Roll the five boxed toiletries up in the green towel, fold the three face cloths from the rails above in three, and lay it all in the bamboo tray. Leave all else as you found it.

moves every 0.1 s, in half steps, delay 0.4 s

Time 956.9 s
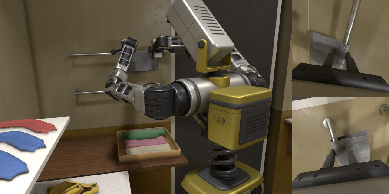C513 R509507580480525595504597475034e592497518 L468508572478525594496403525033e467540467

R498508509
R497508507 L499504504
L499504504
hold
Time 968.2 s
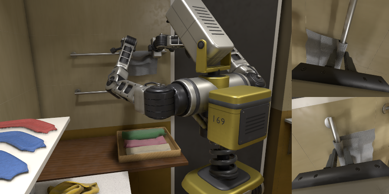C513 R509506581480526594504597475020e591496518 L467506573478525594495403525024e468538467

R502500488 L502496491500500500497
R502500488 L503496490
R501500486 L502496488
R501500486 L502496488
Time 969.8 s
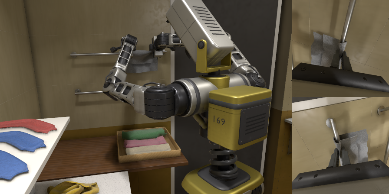C513 R510505574480526594504597475010e593494517 L468505567479526594495403525008e465540465

hold
R500500500
hold
R500500500500500500507
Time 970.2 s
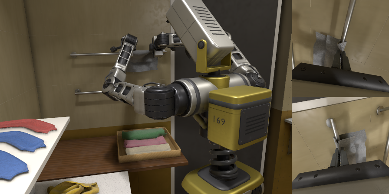C513 R510504574480526594504597475004e593494516 L469505566478525594495403525004e465540465

hold
hold
hold
hold
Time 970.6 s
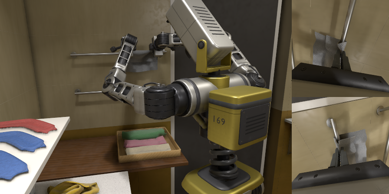C513 R510504573480526594504597475004e593494516 L469504566478526594495403525004e465540465

R501498496500500500504 L501498496500500500504
R503496490 L502496488
R504494483 L502494481
R503492480 L506492477
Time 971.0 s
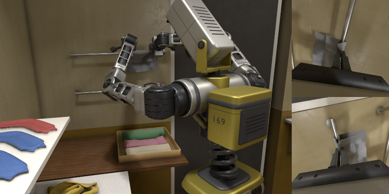C513 R510504573480526594504597475005e593494516 L468504566478526594495403525004e465540465

R504492475e503486490 L506492474
R505494471 L505492471499498502500
R505496468 L505494468
R505496468498502499500 L506496467
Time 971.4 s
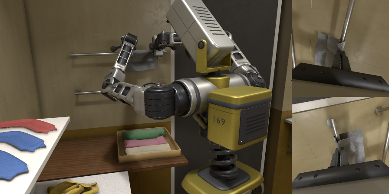C513 R511503570479526594504597475004e594493516 L469503563478525594495403525004e463541464

R506496467 L505498465497500498500
R507498462497500500500 L506498464496500499500
R507500459496500499500 L508500461496500499500
R507500459496500499500 L510500459496500499500
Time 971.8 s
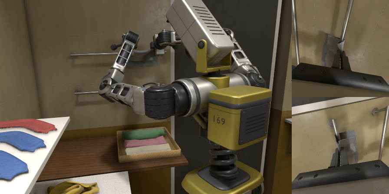C513 R512502564480526594504597474004e595491514 L471502556477526594496403525004e461542462

R507500459496500499500e504486485 L507500459496500499500
R508500458496500499500 L507500459496500499500
R508502458496500499500 L508502458496500499500
R508506458493500499500 L508506458494500501500
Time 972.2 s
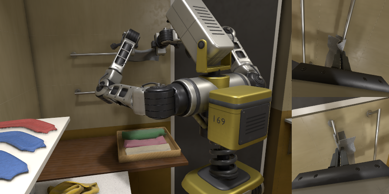C513 R513502555480528594505596472004e596489512 L472502548478528593495404528004e458542459

R508512458493500499500 L507514457493500499500
R508520455491500498500 L507522457491500498500
R506528461491500498500 L507528465491500498500
R506534474491502498500 L506532474491500498500
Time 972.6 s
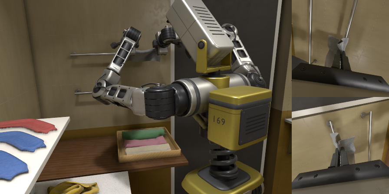C513 R515502547480531593505595470004e596487510 L473502540478531593495405530004e456542458

R503544487491502498500 L504540485490500497500
R501550493491500498500e497508507 L501550493490500497500
R500558497491500498500e496510512 L500560497491502498500
R500566497490500497500e493516515 L500566497491500498500
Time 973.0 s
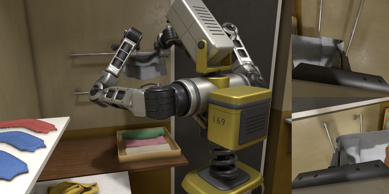C513 R516507539480536591506593464004e596486509 L475507532478536591494407536004e454544455

R500570497490500497500e491520518 L500570497490500500500
R502574497490500500500e491522518 L501574498490500500500
R501574496490500500500 L501574498491500498500
R500572497491500498500 L501572496491500498500
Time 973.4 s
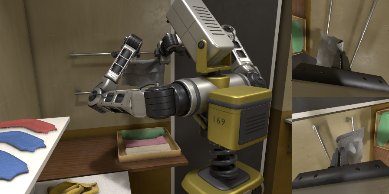C513 R516520537481543588507590458004e595489512 L475520530479543588492410542004e452552452

R500570497491500498500 L500570497491500498500
R501568496490498497500 L500568497490500497500
R501568496490498497500 L502568497490500497500
R501570498490500500500e486524514 L501570496490500500500e505538481
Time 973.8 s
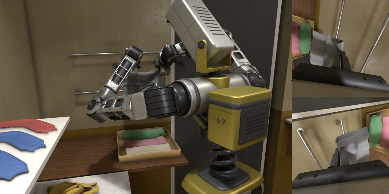C513 R517536536482549585508587452004e592494516 L475536529479549585492413548004e451561448

R500570497490500500500 L500570497490500500500
R500568497491500498500 L500570497490500497500
R501568496491500498500 L500568497490500497500
R501566496490500497500 L500564497491500498500
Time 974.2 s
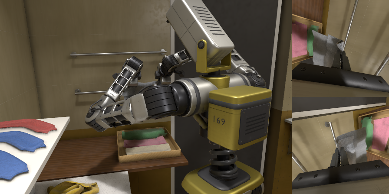C513 R517551536482555582509583446004e589499519 L475550528480555581490417554004e451568443

R501560496490500497500 L501560496491500498500
R501556496490500500500 L501558496491500498500
R502552494490500500500e491520505 L502552494491500498500
R502550491491500498500e489518504 L502550491491500498500
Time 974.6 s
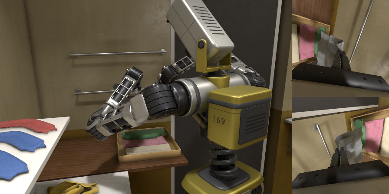C513 R517563535483560578510580441004e587504522 L475563528481560578489420559004e452573440

R501544486493500499500 L501546486491500498500
R502544481493500499500 L502544481493500499500
R503542477491500498500 L505542478493500499500
R506542474491500498500 L506540474493500499500
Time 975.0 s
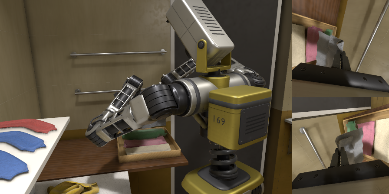C513 R517575534484565574511576435004e585510524 L476575527482565574488424564004e452578436

R505538471493500499500 L505538471491500498500
R505536468493500499500 L505536468491500498500
R505530468494500498500 L507530469493500499500
R507524472494500498500 L507524472493500499500
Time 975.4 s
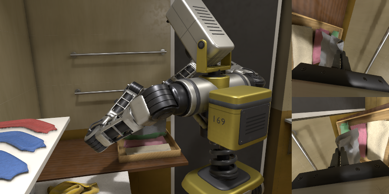C513 R518585530484570570512572431004e582515525 L476585523482569570488428568004e452581432

R506518479494500498500 L503518480
R502512484 L501512486496500499500
L501506493
L500502497
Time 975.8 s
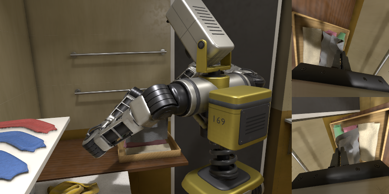C513 R519592523485573567512569428004e579519526 L478592516483573566487432572004e452584426

hold
hold
hold
hold
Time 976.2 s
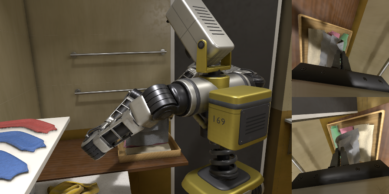C513 R519594521485574565513567427004e577521525 L478594513483574565487433573004e451584424

hold
hold
hold
hold
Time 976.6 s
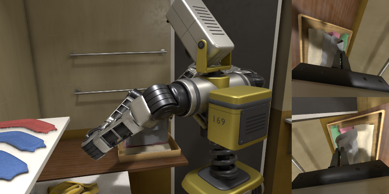C513 R519594521485574565513567427004e577521525 L478594513483574564487433573004e451584424

hold
hold
hold
R500506500 L500506500
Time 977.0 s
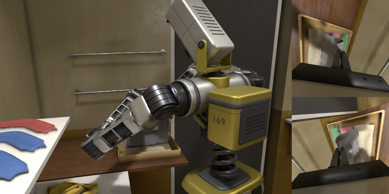C513 R519594521485574565513567427004e577521525 L478594513483574565487433573004e451584424

R501512498 L500512500
R501518498497500500500 L501518498
R503522500 L501520498
R502522501e497504500 L500522500498500499500
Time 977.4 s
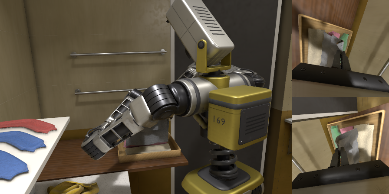C513 R519594521485574565513567427004e577521525 L478594514483574565487433573004e451584424

R500520500497498500500e496506499 L500522500
R500518500 L500520500
R500516503 L500516503498500499500
R498514509497500500500 L500514510
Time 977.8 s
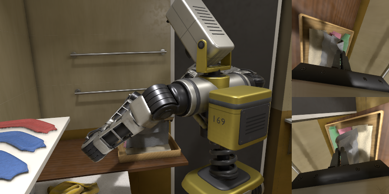C513 R520598521485575565512566426004e577523526 L478598513483575564487433574004e452586423

R498512516 L498510516497502500500
R497510523496500499500 L497510520497502500500
R496510525 L497510523496500499500
R496510525 L497510526
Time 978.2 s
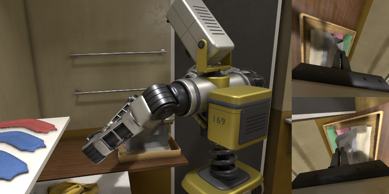C513 R519602521485576563513565425004e576525526 L478602514484575564486434574004e452587421

R497512523498500499500 L496508525
R497512520497500500500 L495510522497500500500
R496512517497500500500 L495512519
R496512517 L496514517498500499500
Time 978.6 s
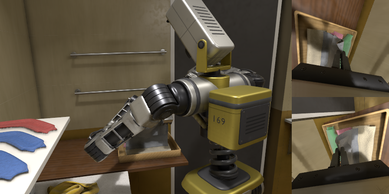C513 R518604527485577562513564424004e579526528 L477604519484577562486436576004e454587426

R496514517498500499500 L498514516498500499500
R496516517497500500500 L498514516
R498516516497500500500 L498514516497500500500
R498516516497500500500 L498516516
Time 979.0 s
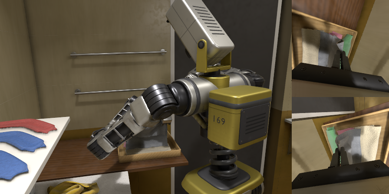C513 R518607530485578561513562423004e580528528 L476607523484578561486437577004e455587428

R498516516 L498516516
R496518515498500499500 L496518515498500499500
R496518515498500499500 L498518516
R497518513497500500500 L499518514497500500500
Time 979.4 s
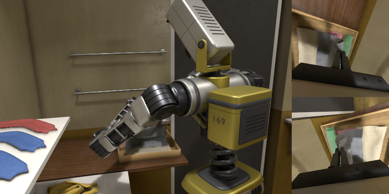C513 R517610534485579559513561422004e581530529 L476610527484579559486439578004e457587431

R499518514497500500500 L497518513497500500500
R498518512e496506499 L497518513
R497516510 L498516512498500499500
R498510506497500500500 L499512507
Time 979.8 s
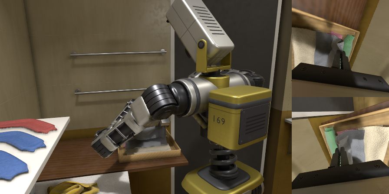C513 R516614538486580558514560421004e581533529 L475614530485580558486440579004e458588433

R499508504 L499508504
hold
hold
R500500500
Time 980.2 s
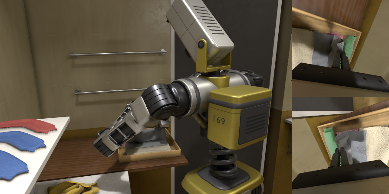C513 R516617540486580558514559421004e581534529 L475617533485580558486441579004e459588434

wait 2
R501502498 L500504500497500500500
R501506498 L501508498
R502510497498500499500 L501510496497500500500
R501514496 L501514493497500500500
R501516493497500498500 L501516493496500499500
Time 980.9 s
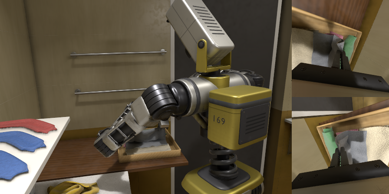C513 R516618540486581557514559420004e581535530 L475618533485580558486441579004e460588435

R502516491497500498500 L502516491496500499500
R503514490494500498500 L503514490493500499500
R502514488494500498500 L502514488493500499500
R503512487493500499500 L502514488494500498500
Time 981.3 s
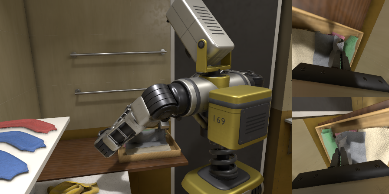C513 R516620540486581556514558420004e581536529 L475620532485581556486442580004e460588434

R501514486493500499500 L501516486493500499500
R504514485493500499500 L502512484493500499500
R504514485493500499500 L504512485493500499500
R502512484491500498500 L504512485491500498500
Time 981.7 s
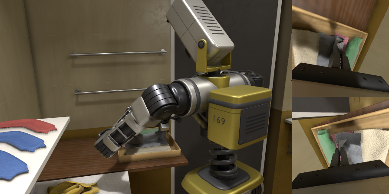C513 R517623537488583554515555418004e580538529 L475623530485584553486446583004e460589434

R501512486491500498500 L504512485491500498500
R501512486493500499500 L501512486491500498500
R504512485493500499500 L501512486491500498500
R504512485491500498500 L502512484491500498500
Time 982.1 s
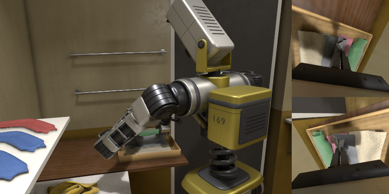C513 R517626534488586549515551415004e580540530 L476626527486586548485450585004e460589433

R504512485490500497500 L504512485491500498500
R503512487491500498500 L503512487491500498500
R502510488491500498500 L502510488491500498500
R502508491493500499500e500500500 L503508490493500499500
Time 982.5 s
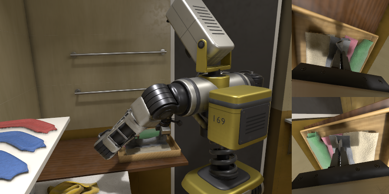C513 R518629531489589544515546412004e580541530 L476628524487589543484455588004e460589433

R501504493496500499500e500498500 L502506494496500499500
R501502496e500500500
Re500500500
hold
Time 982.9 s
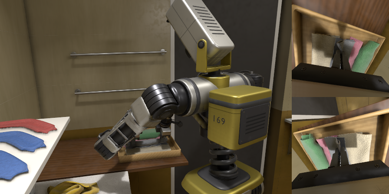C513 R518631528490592539516540410004e581543530 L477631521488592537484461591004e460590433

hold
hold
R498500499499500502510 L500500500500500500510
R497500498497500500522 L498498499500500500522
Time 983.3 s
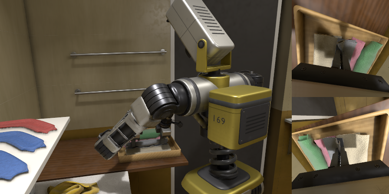C513 R519632527490592537516538409004e581543530 L477632520488593536484463591004e460590433

R498498499
R498496499500500500512 L500498500500500500512
R500496500 L501496498
R500494500 L501492498
R500488500 L500486500
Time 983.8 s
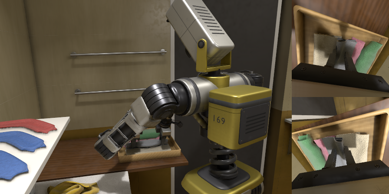C513 R518632527490593536516537409026e581543530 L477632520488593536484463591026e460589433

R500482500503500500500 L499480502502500501500
R500476500 L499476502
R499472502502498501506 L500474500503500500506
R500470503 L500470500
